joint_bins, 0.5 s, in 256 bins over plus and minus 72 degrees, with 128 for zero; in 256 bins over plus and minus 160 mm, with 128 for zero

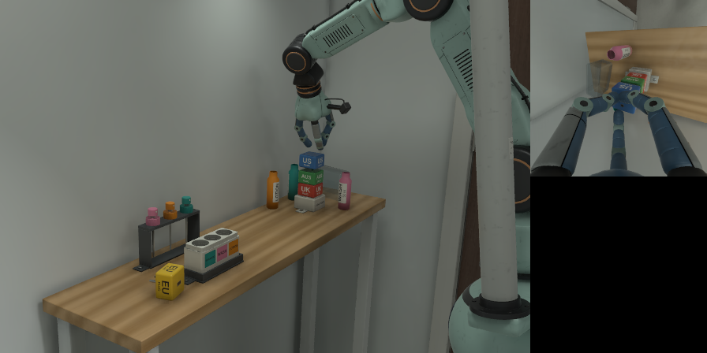R joints -4 18 91 -31 61 -54, 520 -69 181, 10 -43 -90, 30 87 -38, 17, tips 0 -7 146, 8 5 147, -29 17 151. Torso joints 229. Camera -473 1055 480, 70 -66 -25, -68 -73 3

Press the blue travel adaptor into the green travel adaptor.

128 128 128 128 128 128 0 128 128 128 128 128 128 143 120 124 128
